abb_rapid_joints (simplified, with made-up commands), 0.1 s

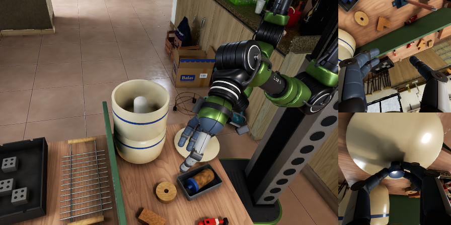R joints -57 4 64 -50 -66 -47, 400 100 49, 30 28 -91, -68 73 0, 25, tips 0 -20 144, 12 22 146, -12 23 146. L joints 19 6 117 -37 -75 -122, 543 461 387, 37 19 -91, 18 94 28, 66, tips 0 42 145, 12 -41 147, -12 -42 146. Torso joints 845. Base. Camera 640 788 806, -11 -74 -67, -99 5 10
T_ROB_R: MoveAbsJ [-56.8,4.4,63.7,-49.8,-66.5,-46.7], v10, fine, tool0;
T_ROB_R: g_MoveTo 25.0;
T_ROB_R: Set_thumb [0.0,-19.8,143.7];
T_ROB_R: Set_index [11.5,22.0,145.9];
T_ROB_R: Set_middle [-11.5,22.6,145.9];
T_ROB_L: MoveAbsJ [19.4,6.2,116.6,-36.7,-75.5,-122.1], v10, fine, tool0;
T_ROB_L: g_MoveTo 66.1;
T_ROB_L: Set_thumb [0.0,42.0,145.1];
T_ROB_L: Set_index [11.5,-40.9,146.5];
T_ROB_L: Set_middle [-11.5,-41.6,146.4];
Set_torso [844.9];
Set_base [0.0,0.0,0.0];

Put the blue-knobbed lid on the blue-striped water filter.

T_ROB_R: MoveAbsJ [-56.9,3.1,68.5,-48.8,-68.8,-49.3], v200, fine, tool0;
T_ROB_R: g_MoveTo 10.0;
T_ROB_R: Set_thumb [0.0,8.4,129.2];
T_ROB_R: Set_index [11.5,-3.0,135.9];
T_ROB_R: Set_middle [-11.5,-2.4,135.9];
T_ROB_L: MoveAbsJ [19.5,6.1,116.7,-36.7,-75.4,-122.1], v10, fine, tool0;
T_ROB_L: g_MoveTo 66.2;
T_ROB_L: Set_thumb [0.0,41.6,144.5];
T_ROB_L: Set_index [11.5,-41.4,146.5];
T_ROB_L: Set_middle [-11.5,-42.0,146.3];
